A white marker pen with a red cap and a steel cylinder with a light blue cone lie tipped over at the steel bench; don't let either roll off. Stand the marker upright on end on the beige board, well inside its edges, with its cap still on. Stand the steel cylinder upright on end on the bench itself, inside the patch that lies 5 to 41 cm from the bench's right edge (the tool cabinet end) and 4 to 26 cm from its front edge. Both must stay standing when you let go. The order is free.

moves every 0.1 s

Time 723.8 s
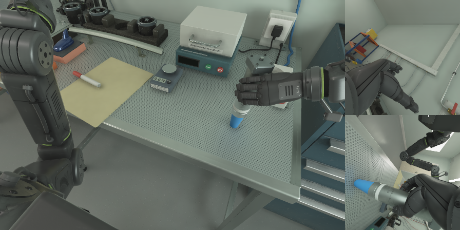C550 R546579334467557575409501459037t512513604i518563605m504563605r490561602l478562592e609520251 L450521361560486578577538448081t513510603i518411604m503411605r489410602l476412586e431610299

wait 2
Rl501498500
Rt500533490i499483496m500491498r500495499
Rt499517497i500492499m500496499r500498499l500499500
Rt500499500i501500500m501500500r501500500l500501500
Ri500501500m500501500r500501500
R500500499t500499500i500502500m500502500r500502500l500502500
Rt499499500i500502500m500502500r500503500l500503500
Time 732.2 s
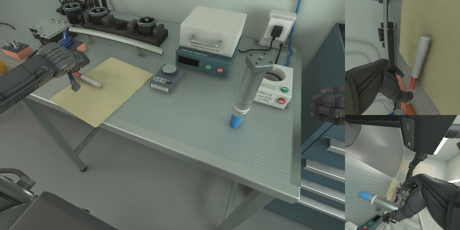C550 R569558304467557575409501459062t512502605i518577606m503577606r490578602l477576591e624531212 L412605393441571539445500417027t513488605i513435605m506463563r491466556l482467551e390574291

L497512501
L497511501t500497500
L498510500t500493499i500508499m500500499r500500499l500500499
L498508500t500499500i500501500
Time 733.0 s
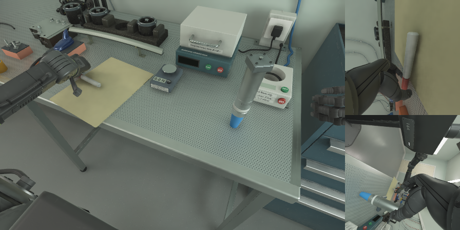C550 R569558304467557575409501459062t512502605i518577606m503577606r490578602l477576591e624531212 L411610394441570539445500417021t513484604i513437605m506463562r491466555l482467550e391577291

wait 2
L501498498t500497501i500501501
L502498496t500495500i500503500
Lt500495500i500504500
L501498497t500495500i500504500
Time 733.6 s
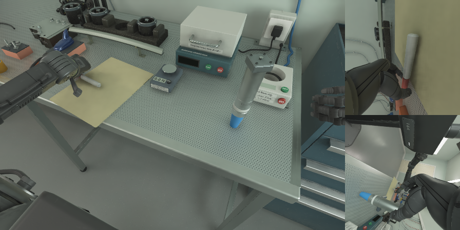C550 R569558304467557575409501459062t512502605i518577606m503577606r490578602l477576591e624531212 L412610393441570539445500417016t513480604i513440605m506463563r491466555l482467550e390576291

Lt500496500i500504500
Lt500496500i500504500
Lt500496500i500504500
Lt500496500i500504500
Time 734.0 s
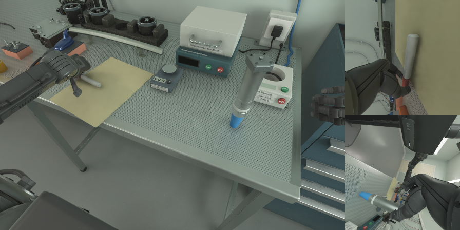C550 R569558304467557575409501459062t512502605i518577606m503577606r490578602l477576591e624531212 L412610393441570539445500417009t513475605i513444605m506463563r491466555l482467550e390576291

Lt500496500i500504500
Lt500496500i500504500
Lt500499500i500501500m500500499
hold
Lr500500499l501500499
Lt500499499m500500499
hold
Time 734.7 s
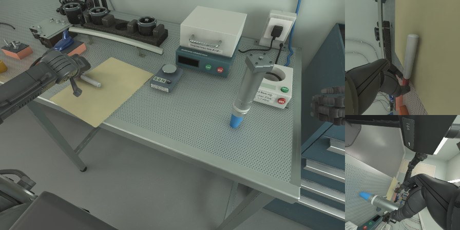C550 R569558304467557575409501459062t512502605i518577606m503577606r490578602l477576591e624531212 L412610393441570539445500417007t513474605i513446606m506463562r491466555l482467549e390576291

hold
L501491498t500498500i500502500
L502481498
L504470497
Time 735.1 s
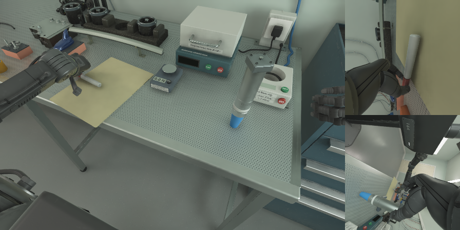C550 R569558304467557575409501459062t512502605i518577606m503577606r490578602l477576591e624531212 L412608393441570539445500417007t513474605i513446606m506463561r491466554l482467549e390575291

L507463495
L513460492i500502499
L517458490
L522458487500501500500
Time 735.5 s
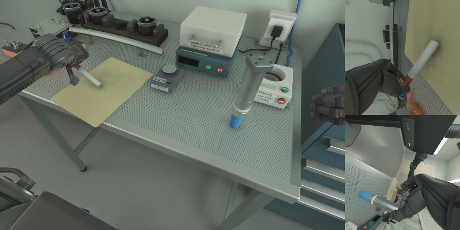C550 R569558304467557575409501459062t512502605i518577606m503577606r490578602l477576591e624531212 L414598392441570539445500417007t513474605i513446606m506463561r491466554l482467549e389570292

L526460485500503500500
L530464483500506500500i500501500
L532469482500508500500
L533475481500510500500
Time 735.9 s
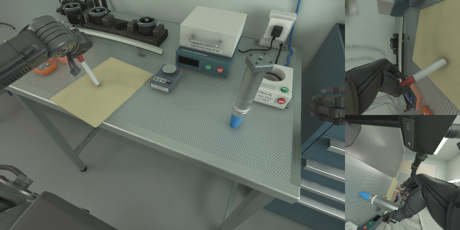C550 R569558304467557575409501459062t512502605i518577606m503577606r490578602l477576591e624531212 L424584387443570542441500419007t513474605i513446606m506463561r491466554l482467549e388565293

L532481481500512500500
L529488482499513500500t500497499i500502499
L525493484499512500500
L520499487500511499500
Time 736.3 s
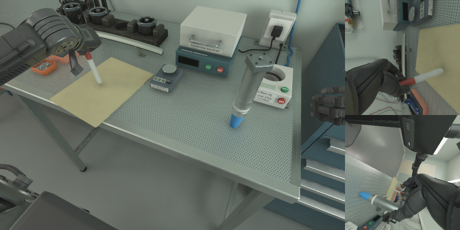C550 R569558304467557575409501459062t512502605i518577606m503577606r490578602l477576591e624531212 L434580382448570549431500428006t513473604i513446605m506463561r491466554l482467549e388562293

L515503490500509499500
Lt499499500
L504502496
hold
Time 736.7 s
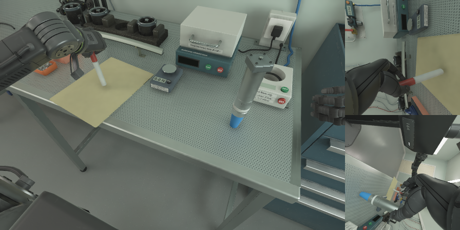C550 R569558304467557575409501459062t512502605i518577606m503577606r490578602l477576591e624531212 L438580380453571553425500433006t512473605i513446605m506463561r491466554l482467549e388564292

Lt500498500
L500499499
hold
hold
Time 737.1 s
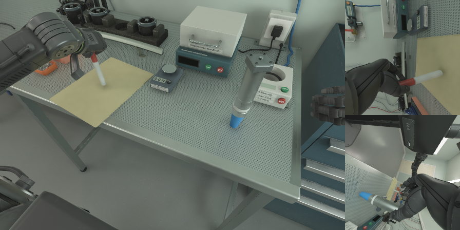C550 R569558304467557575409501459062t512502605i518577606m503577606r490578602l477576591e624531212 L439581379453571553425500434006t512473605i513446605m506463561r491466554l482467549e388564292

hold
Lt501498499
hold
hold
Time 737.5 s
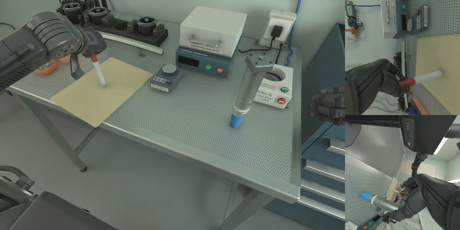C550 R569558304467557575409501459062t512502605i518577606m503577606r490578602l477576591e624531212 L439581380453571553425500434006t513473605i513446605m506463561r491466554l482467549e388564292

hold
hold
hold
hold
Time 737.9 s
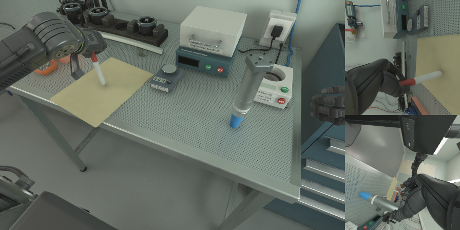C550 R569558304467557575409501459062t512502605i518577606m503577606r490578602l477576591e624531212 L439581380453571553425500434006t513473604i513446605m506463561r491466554l482467549e388564292

hold
hold
hold
hold
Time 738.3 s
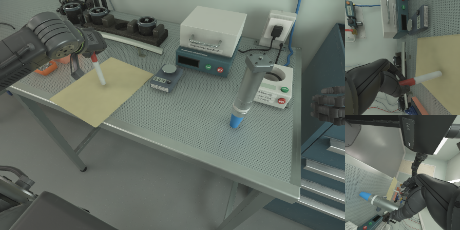C550 R569558304467557575409501459062t512502605i518577606m503577606r490578602l477576591e624531212 L439581380453571553425500434006t513473604i513446605m506463561r491466554l482467549e388564292

hold
hold
hold
hold
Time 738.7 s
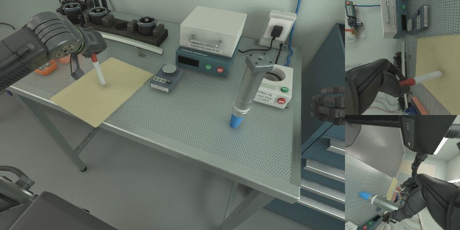C550 R569558304467557575409501459062t512502605i518577606m503577606r490578602l477576591e624531212 L439581380453571553425500434006t513473604i513446605m506463561r491466554l482467549e388564292

hold
hold
hold
L500502498504500504500
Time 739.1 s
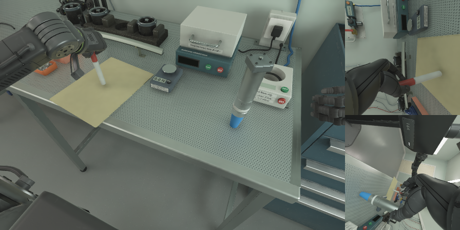C550 R569558304467557575409501459062t512502605i518577606m503577606r490578602l477576591e624531212 L439581380453571553425500434006t513473604i513446605m506463561r491466554l482467549e388564292

L501505498508500508500
L501508497510500510500
L501508497510500509500
L500508498507500507500
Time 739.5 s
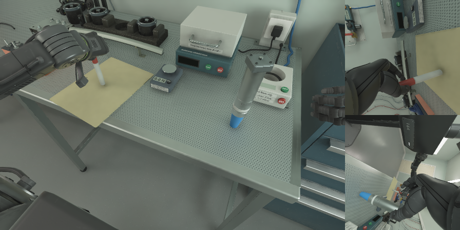C550 R569558304467557575409501459062t512502605i518577606m503577606r490578602l477576591e624531212 L439582379447561559425499433006t513473604i513446605m506463561r491466554l482467549e388567292

L500507498
L500504498502500502500
hold
hold
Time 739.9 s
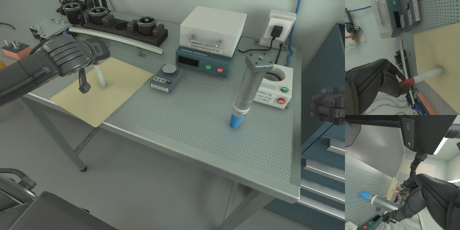C550 R569558304467557575409501459062t512502605i518577606m503577606r490578602l477576591e624531212 L439584379445557561425499434006t513473604i513446605m506463561r491466554l482467549e388568291

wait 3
L499500499
L499501500
hold
hold
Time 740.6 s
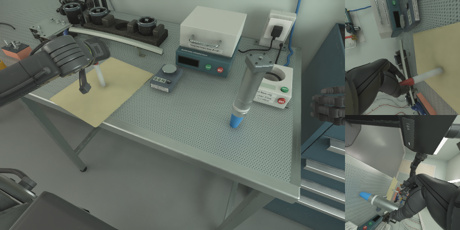C550 R569558304467557575409501459062t512502605i518577606m503577606r490578602l477576591e624531212 L439584380445557561425499434006t513473604i513446605m506463561r491466554l482467549e388568291

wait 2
Lt500499500i500501500
Lt500501500i500500501
Li500499500
Lt500502500i500498500
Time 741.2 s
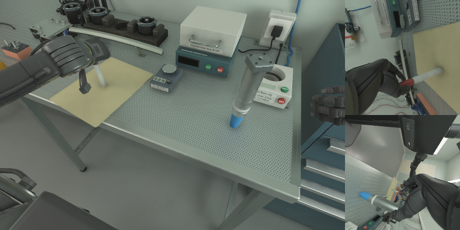C550 R569558304467557575409501459062t512502605i518577606m503577606r490578602l477576591e624531212 L439585380445557561425499434007t512474604i513446605m506463561r491466554l482467549e388569291

Lt500502500i500497499
Lt500506500i500495500
Lt500510500i500491500m500500501r500500501l500500501
Li500494500
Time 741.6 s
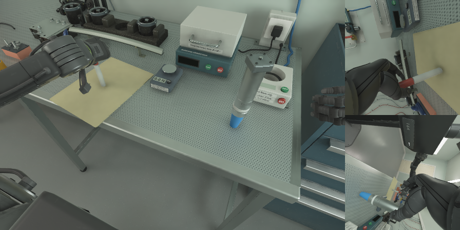C550 R569558304467557575409501459062t512502605i518577606m503577606r490578602l477576591e624531212 L439585380445557561425499434018t512482605i513438605m506463562r491467555l482467549e388569291

hold
Li500499500
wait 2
L502497495
L507493490
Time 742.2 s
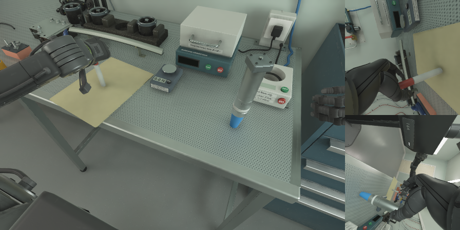C550 R569558304467557575409501459062t512502605i518577606m503577606r490578602l477576591e624531212 L439584379445557561425499433022t512485604i513437605m506463562r491467555l482467550e388569291

L512487483
L517481478
L518473476
L517464477e499471509
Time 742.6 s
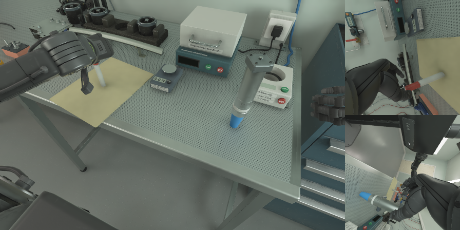C550 R569558304467557575409501459062t512502605i518577606m503577606r490578602l477576591e624531212 L443579374445557561425499434022t512485604i513437605m506463562r491467555l482467550e388566293

L513458479e500468509
L508456482e501475508
L505460486e503483508
L503467490e501484506
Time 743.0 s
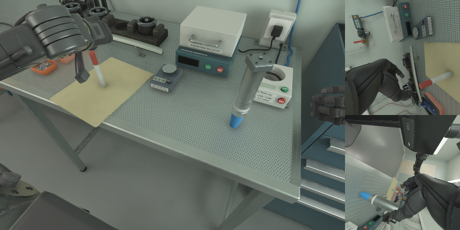C550 R569558304467557575409501459062t512502605i518577606m503577606r490578602l477576591e624530212 L447565368445557561425499433022t512485604i513437605m506463562r491467555l482467550e388557295

Re500500501 L503473492500501500500e500481502
L501480494e499482500
Re499498501 L500487496e499487499
L499493497
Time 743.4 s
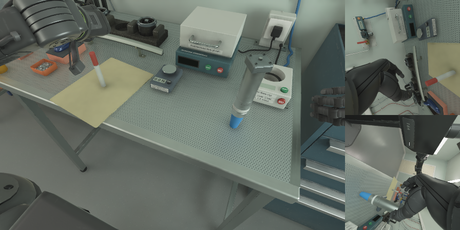C550 R569559304467557575409501459062t512502605i518577606m503577606r490578602l477576591e624531212 L448559366445557561425499434022t512485604i513437605m506463562r491467555l482467550e388552296

hold
hold
hold
hold
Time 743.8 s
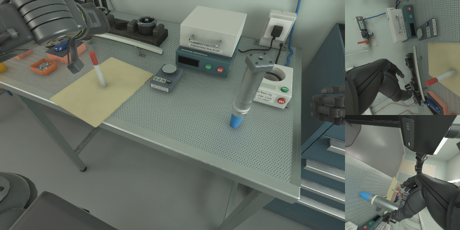C550 R569558304467557575409501459062t512502605i518577606m503577606r490577602l477576591e624530212 L448558366445557561425499434022t512485604i513437605m506463562r491467555l482467550e388551295

hold
hold
hold
hold
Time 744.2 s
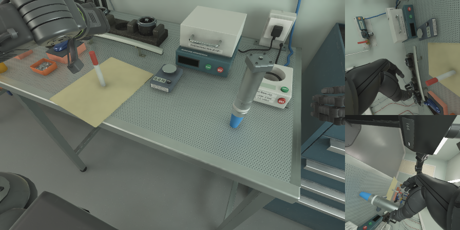C550 R569558304467557575409501459062t512502605i518577606m503577606r490578602l477576591e624530212 L448558366445557561425499434022t512485604i513437605m506463562r491467555l482467550e388551295

hold
hold
hold
hold
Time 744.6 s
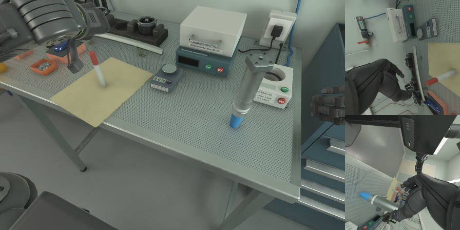C550 R569558304467557575409501459062t512502605i518577606m503577606r490578602l477576591e624530212 L448558366445557561425499434022t512485604i513437605m506463562r491467555l482467550e388551295

done
